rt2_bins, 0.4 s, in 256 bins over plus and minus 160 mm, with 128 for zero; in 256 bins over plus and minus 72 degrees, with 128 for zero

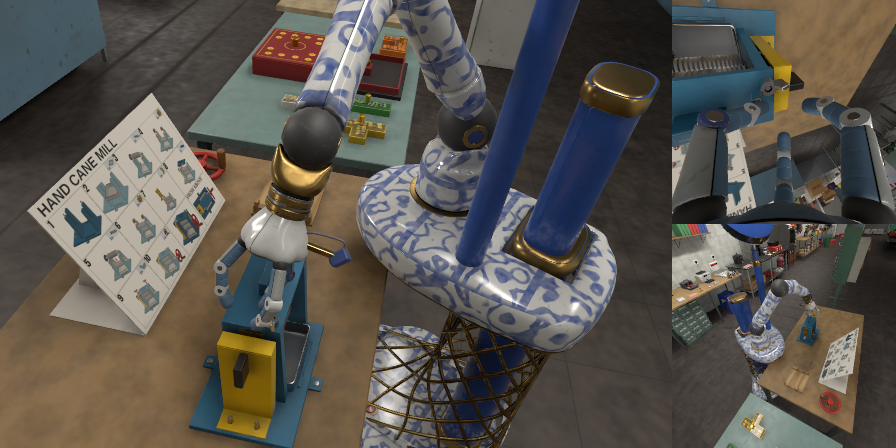R 117 539 244, 3 44 -90, 7 90 44, 45, tips 0 -28 146, 28 16 146, -28 16 147. Base. Camera -218 883 807, 40 -65 -65, -81 -58 8

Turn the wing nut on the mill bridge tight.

0 100 131 127 128 128 128 166 128 125 129 128 128 128 128 128 128 128 128 128
